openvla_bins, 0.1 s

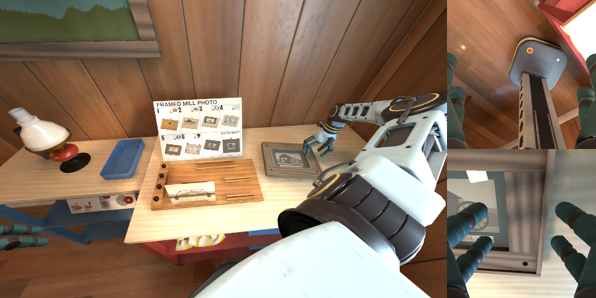R 447 11 739, -8 69 72, 100 10 2, 60, tips 19 -38 131, 19 38 131, -19 38 131, -19 -38 131. L -426 221 275, 0 69 72, 58 -59 56, 112, tips 19 66 131, 19 -66 131, -19 -66 131, -19 66 131. Base. Head -36 46. Camera 619, 0 -69 -73

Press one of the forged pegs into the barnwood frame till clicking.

116 125 116 128 123 123 84 128 129 128 128 127 128 128 127 128 128 128 128 128 128 128 128 128 128 255 128 128 128 128 128 128 128 128 128 128 128 128 128 128 128 128 128
